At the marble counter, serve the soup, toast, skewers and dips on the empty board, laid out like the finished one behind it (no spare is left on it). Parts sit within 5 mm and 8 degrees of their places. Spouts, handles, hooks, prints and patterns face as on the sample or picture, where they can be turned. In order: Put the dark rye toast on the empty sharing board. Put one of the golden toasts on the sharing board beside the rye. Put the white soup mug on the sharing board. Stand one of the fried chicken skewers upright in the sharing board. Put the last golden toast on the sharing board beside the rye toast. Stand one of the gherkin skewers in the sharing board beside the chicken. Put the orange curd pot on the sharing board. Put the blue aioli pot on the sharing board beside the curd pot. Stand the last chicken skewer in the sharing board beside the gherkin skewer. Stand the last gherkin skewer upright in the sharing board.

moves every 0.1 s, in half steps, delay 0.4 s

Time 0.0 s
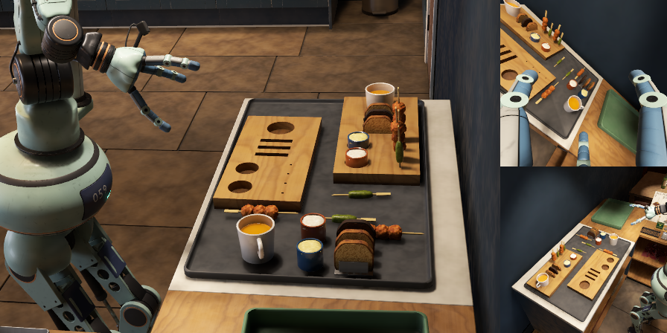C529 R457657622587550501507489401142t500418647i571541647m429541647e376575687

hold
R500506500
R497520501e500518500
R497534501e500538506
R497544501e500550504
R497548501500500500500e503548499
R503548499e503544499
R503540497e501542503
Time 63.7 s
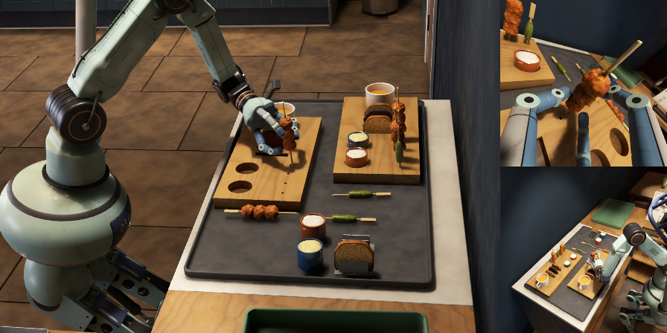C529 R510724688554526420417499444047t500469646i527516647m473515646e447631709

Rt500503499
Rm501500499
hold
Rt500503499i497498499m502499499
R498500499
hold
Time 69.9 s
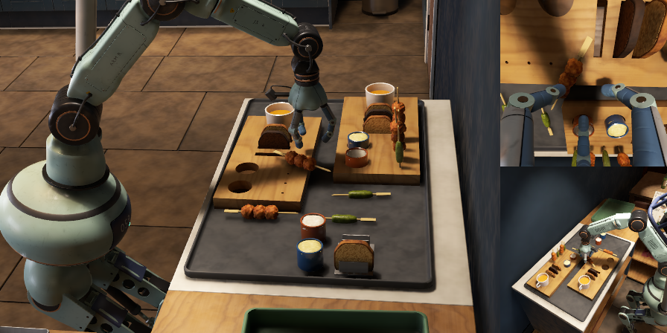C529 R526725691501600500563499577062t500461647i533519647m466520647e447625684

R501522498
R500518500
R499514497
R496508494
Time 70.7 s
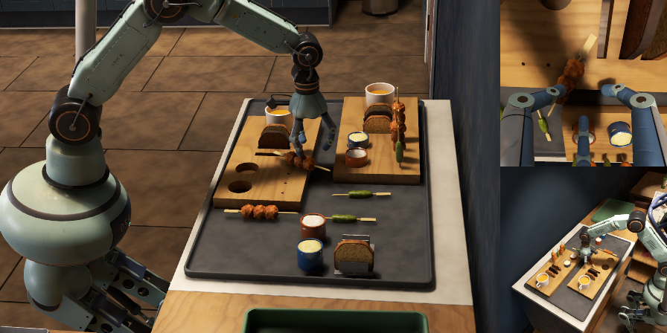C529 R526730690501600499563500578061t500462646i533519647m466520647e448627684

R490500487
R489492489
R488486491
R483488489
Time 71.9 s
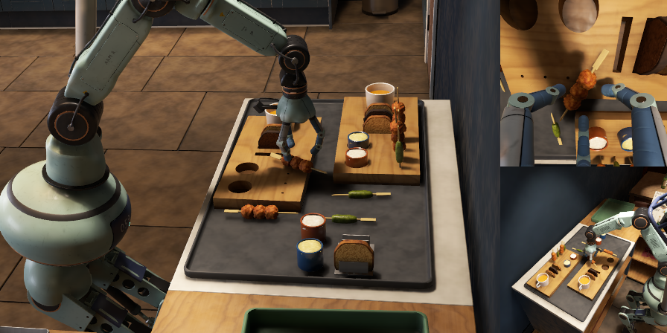C529 R519729683501600499563500578062t500461647i533519647m466520647e443622681

R498526499
R498524499
R500520500
R502512501
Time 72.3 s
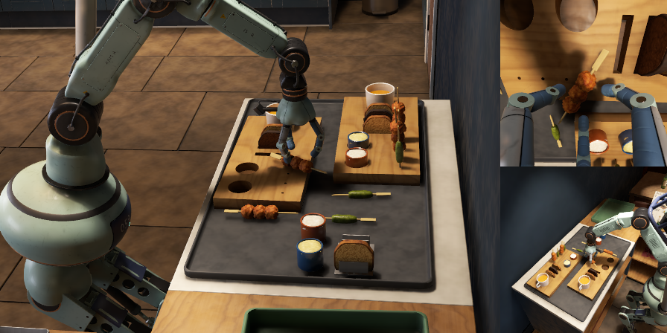C529 R519732684502600500564499577062t500461647i533519647m466520647e444623681

hold
hold
Rt500505500i496497500m505497500
hold
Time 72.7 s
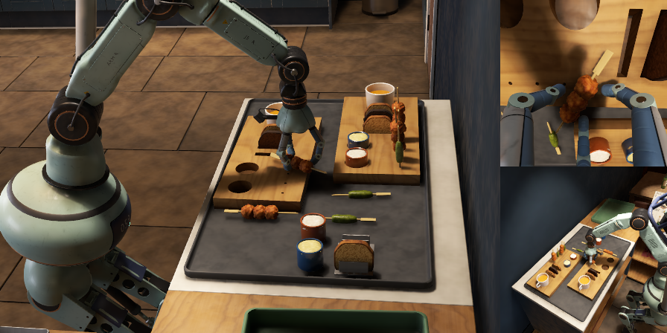C529 R519736683502600500564499577062t500461647i533519647m466520647e445624681

Rt500505500i496497500
Rt500505500i496498500m505497500
Rt500505500i496498500m505497500
Rt500505500i496498500m505497500
Rt500499500i496497500m501500500
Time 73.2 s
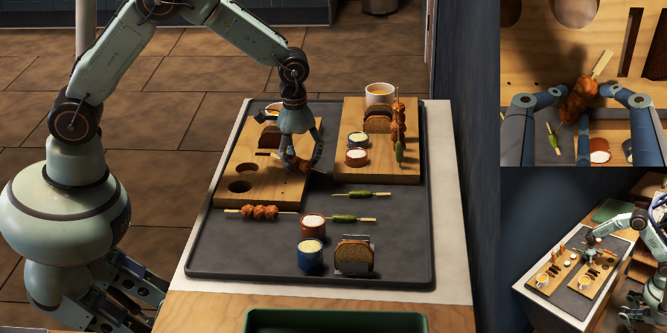C529 R519736684502600500564499577053t500465647i530517647m470517647e445624681

Rt500499500i496497500
Ri495497500
Rt500503499i499499499m503498499
Rt500507498i496497498m507495498
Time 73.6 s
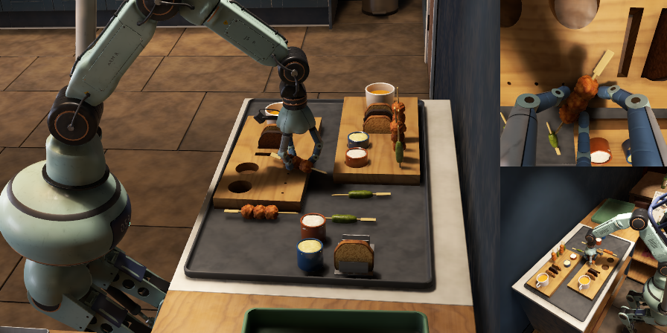C529 R519736684502600500564499577046t500468647i527516647m474516647e445624681

hold
Ri497496498m505496498
Rm502497499
Ri498496499
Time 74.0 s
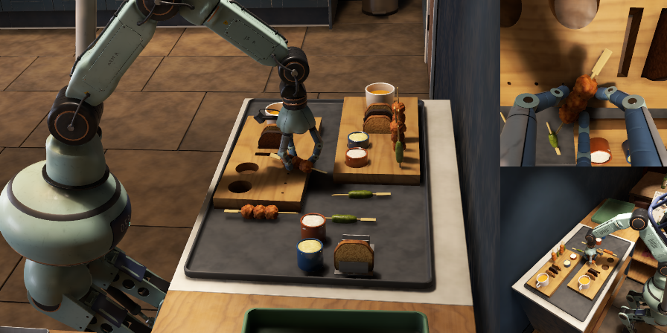C529 R519736683502600500564499577044t500468647i524515646m475515647e445624681

Rm500496499
hold
R500496500
R500474500i497497499m503497499
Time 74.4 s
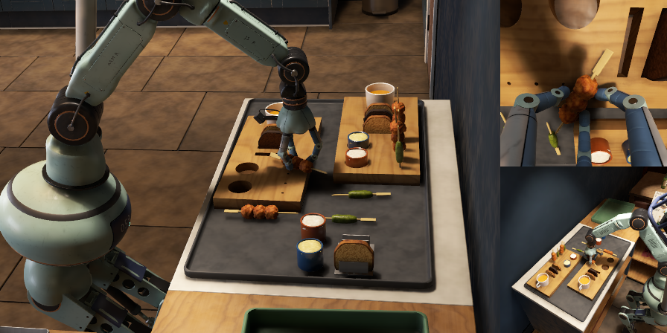C529 R519736683502600500564499577041t500468647i522514646m478515646e445624681

R500452500502502501500
R498454499517514500500
R496466499533528498500
R497476497542534497500
R495482496544536498500
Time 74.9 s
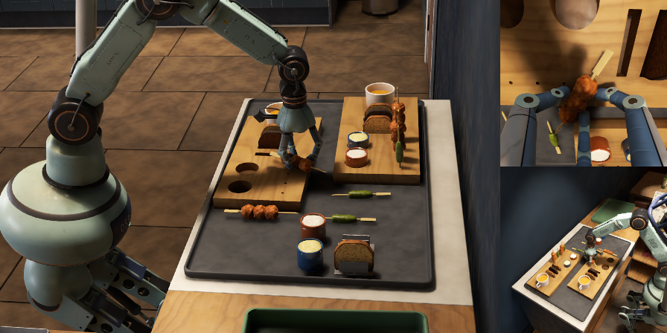C529 R519731684502600500564499577040t500468647i522515646m478514646e443623681

R497484497544536498500
R494486498545538496500
R494488498546538497500
R494488498546536497500
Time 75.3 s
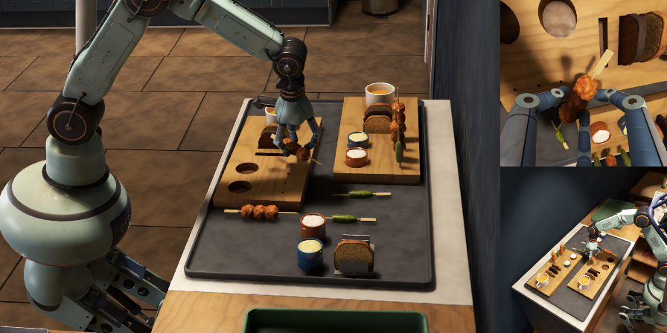C529 R518725684505597524578481560040t500468647i521515646m478514646e439620675

R496488499544536498500
R494488500544536498500
R494490500545536496500
R494490500546538497500
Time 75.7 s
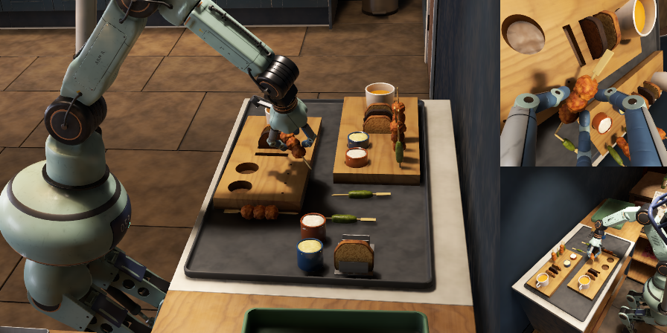C529 R517722684518583552590464526040t500468647i521515646m479514646e437619670

R494490500546538497500
R494490500545538496500
R494490500544536498500
R491490501544536498500
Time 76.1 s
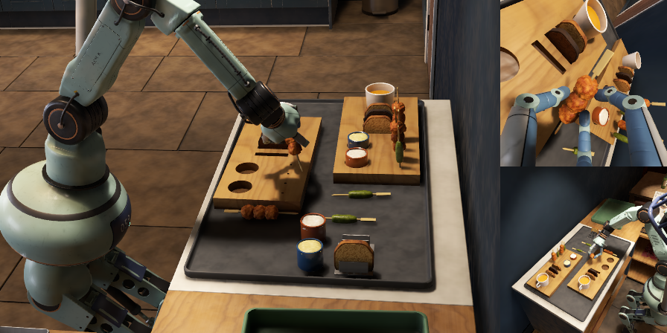C529 R516719684536562570591460488040t500468647i521515646m479514646e436619665

R490488503545536496500
R490488503545536496500
R490490503544536498500
R490494504540534497500
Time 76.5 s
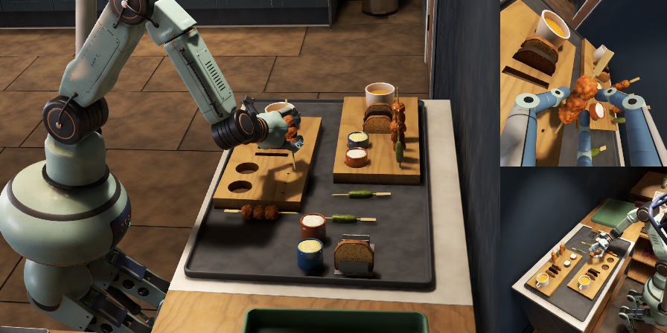C529 R515716684558536573582470451040t500468647i521515646m479514646e437621662

R492510503527522498500
R496522500515512500500
R498520499
R499510502503502499500
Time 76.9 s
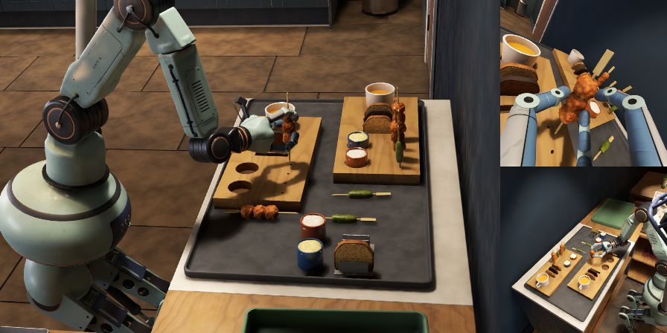C529 R513713685577512563564490423040t500468647i521515646m479514646e441624661

hold
Ri499496499
hold
hold
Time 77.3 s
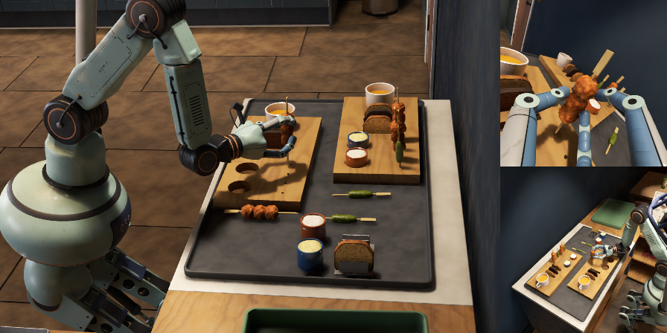C529 R513716684582505557557498418040t500468647i521515646m479514646e446628660

R503504499501500496500
R504508500501500492500
R504506500500500494500
R502502501
R499500502501500498500
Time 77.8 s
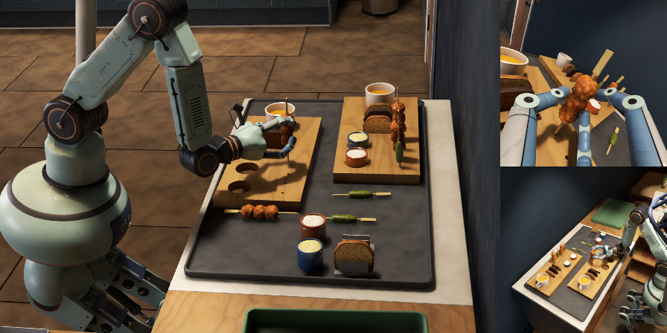C529 R513716685582504556557498418040t500468647i521514646m479514646e447629660

R500500500
hold
hold
hold
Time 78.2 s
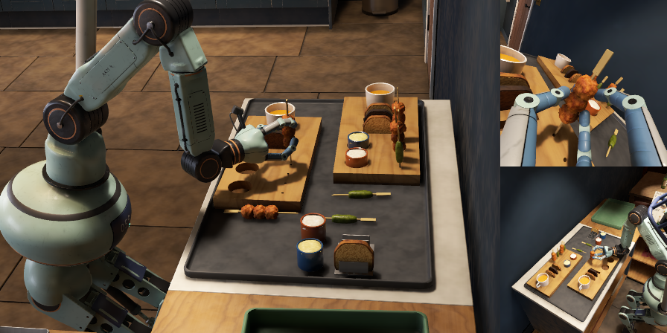C529 R513717685583501556556497418040t500468647i521514646m479514646e449631659

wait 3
R500502500
R500506500
R500510500
R500510500
R500508500
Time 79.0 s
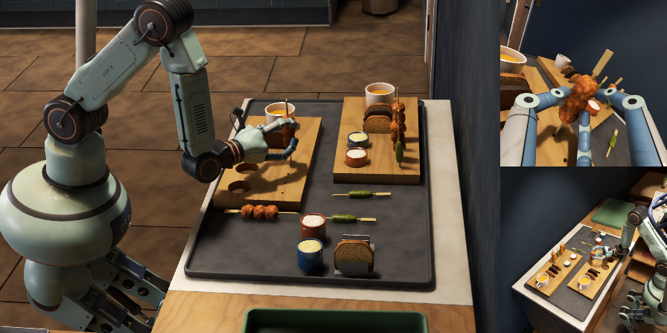C529 R513718685583500556556497418040t500468647i521514646m479514646e449632659

hold
R500502500
hold
hold
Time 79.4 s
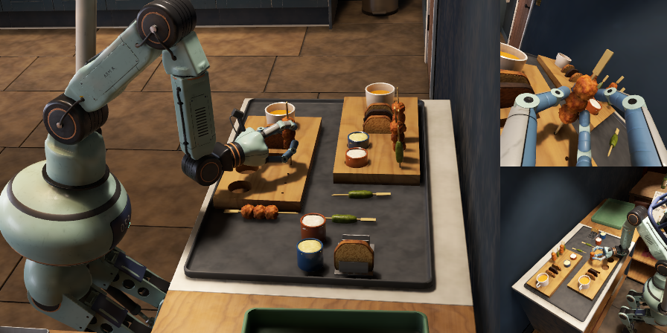C529 R513720685583500556556496418040t500468647i521514646m479514646e450633658

R500504500t500504499i500496500m500497500
R500506500i501497500m499497500
Rt500503499i502497500m498498500
Ri502498500
R499500502
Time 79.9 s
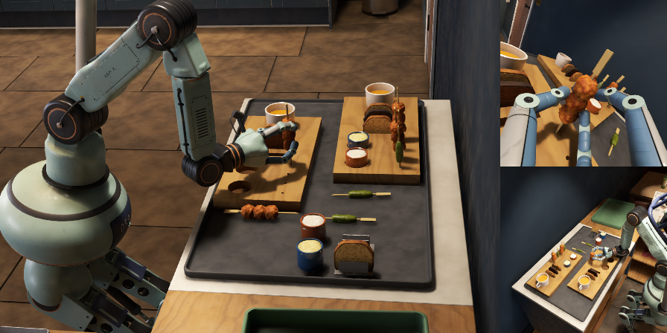C529 R513720685583500556556496418040t500468647i521514646m479514646e451634658

Rt500503499i501499500m499499500
R500502500
R501504498i501499500
R501508496
R503512497
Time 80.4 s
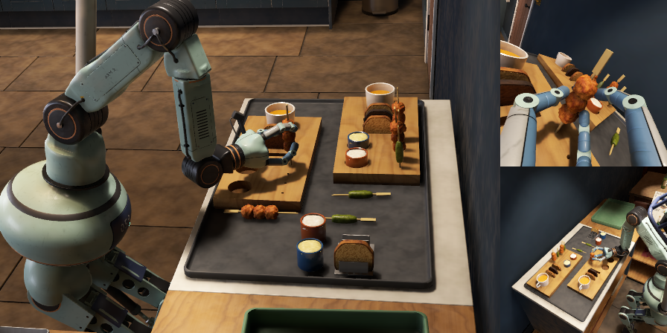C529 R513721685583500556556496418042t500467647i523514646m477514646e451634658

R504514495t500502500
R504514495
R501512496m499500500
Rm499500500
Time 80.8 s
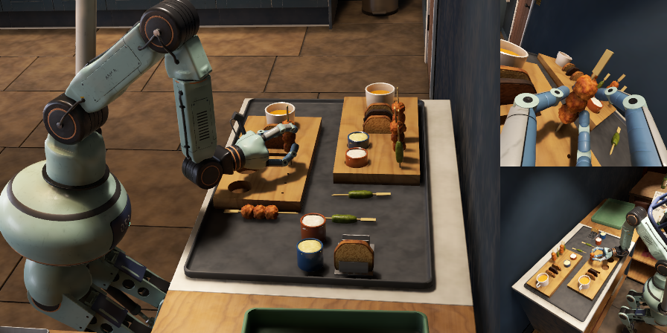C529 R514722684583500557556497418042t500467646i523515646m477514646e452636657

hold
hold
hold
R501500498
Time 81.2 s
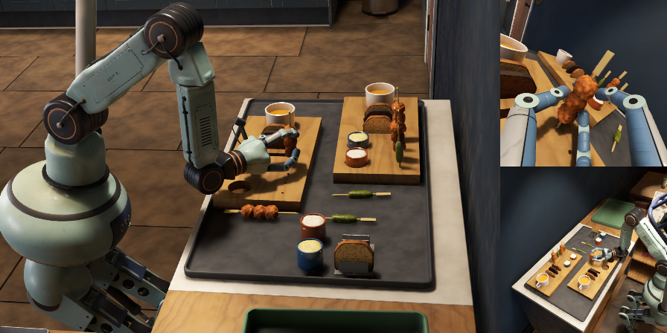C529 R514725684582500557557497418043t500467647i523515646m477514646e454638656

hold
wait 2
Rt500502499i502499500m499500500
Rt500499500i506502501m495503501
Rt500495500i510504501m491505501
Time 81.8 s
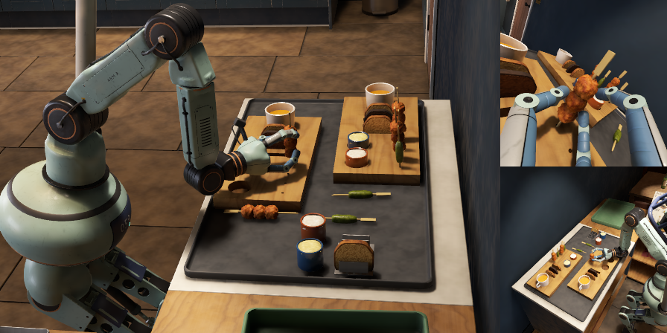C529 R514725684582500557556497418043t500467647i523515646m476514646e454638656

Rt500493499i510505500m490506500
Rt500494500i508504500
Rt500497500i504502500
Rm498501500
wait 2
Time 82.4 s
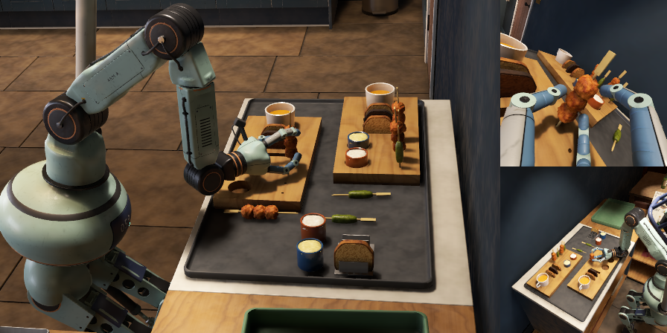C529 R514725683583500556556497418062t500460646i533520647m467519646e454638656

hold
R503502499506500507500
R505502498510500513500
R505502498512500513500
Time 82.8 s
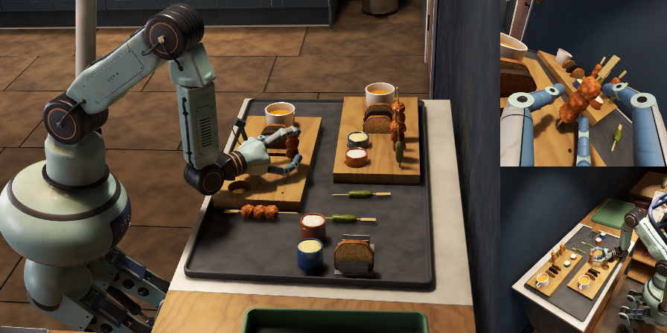C529 R514725683583500556556497418065t500459647i535520647m465520646e454638656

R503502497511500511500
R503500499506500507500
hold
hold
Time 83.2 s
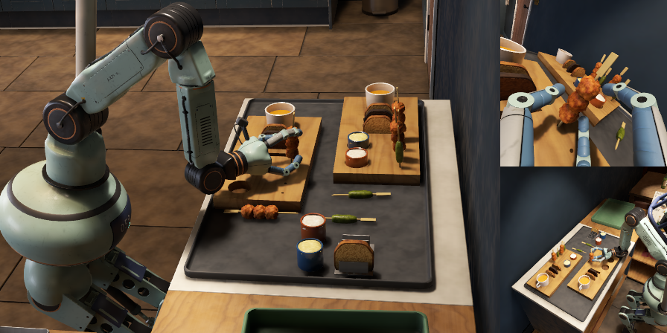C529 R515725683582503557556507418065t500459647i535520647m465520646e453637656

hold
Rt500505500i495497500m504498500
hold
Rt500505500m504498500
Rt500506500i495497500m504498500
Rt500506500i495497500m504498500
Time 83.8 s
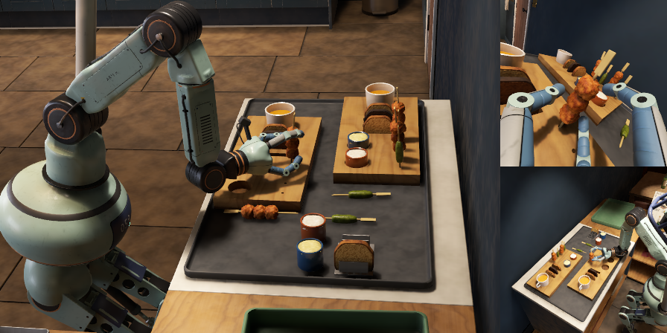C529 R515725683582504557556509418061t500462647i533519647m466519646e453637656

Rt500506500i495497500m504497500
Rt500501500i495497500m504497500
Ri495496499m504498500
Ri495496499m499500500
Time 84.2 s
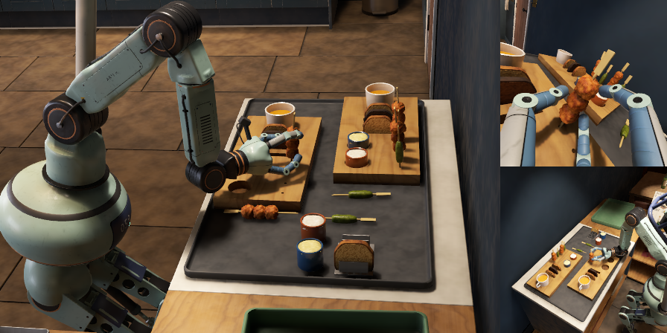C529 R515725683582504557556509418049t500468647i528516647m471517646e453637656

Ri495496499
Rt500503499i499498499m501499500
Rt500507498i496496498m506496498
Ri496496498m507496498
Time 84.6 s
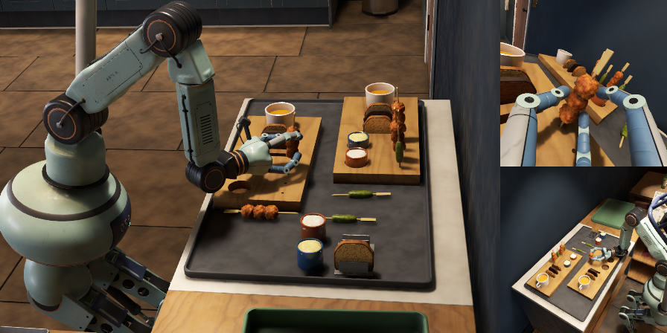C529 R515725683582504557556509418045t500467647i523514647m472516647e453637656

hold
Rm502497499
Rm501497500
Ri497495499
R500498500498500499500t500505499i499496499m499498500
